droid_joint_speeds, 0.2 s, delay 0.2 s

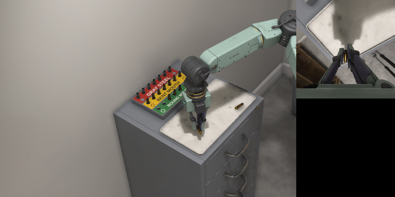R joints 47 106 -84 120 -73 87 107, 625 103 843, 0 0 -100, -56 -83 0, 9. Torso joints 578. Base. Camera -59 950 1998, 54 -50 -68, -74 -66 -10

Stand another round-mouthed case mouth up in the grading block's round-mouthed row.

[-0.25, -0.21, 0.04, -0.49, -0.18, 0.18, -1.49, 0.93, 0.000, 0.000, 0.000, 0.00]
